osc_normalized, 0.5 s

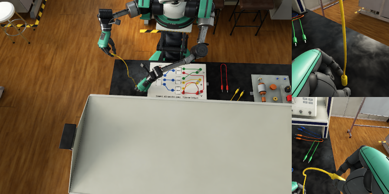R 571 -303 383, 16 33 -93, 91 -42 0, 0, tips 15 37 125, 16 58 126, 7 45 63, -10 43 56, -22 41 51. L 602 -191 45, -25 -46 -85, -91 42 4, 16, tips 15 -25 125, 15 -69 126, 7 -44 74, -10 -40 66, -22 -39 60. Base. Camera 1227 91 1396, -37 -14 -92, -17 98 -8

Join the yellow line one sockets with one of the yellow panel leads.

[0.000, 0.000, 0.000, 0.000, 0.000, 0.000, 0.99, 0.000, 0.000, 0.000, 0.000, 0.000, 0.000, 0.000, 0.000, 0.000, 0.000, 0.000, 0.000, 0.000, 0.000, 0.000, 0.004, -0.025, 0.001, 0.000, 0.000, 0.000, 0.96, 0.001, -0.040, 0.000, 0.008, 0.053, 0.001, 0.000, 0.000, 0.000, 0.000, 0.000, 0.000, 0.000, 0.000, 0.000, 0.000, 0.000, 0.000]
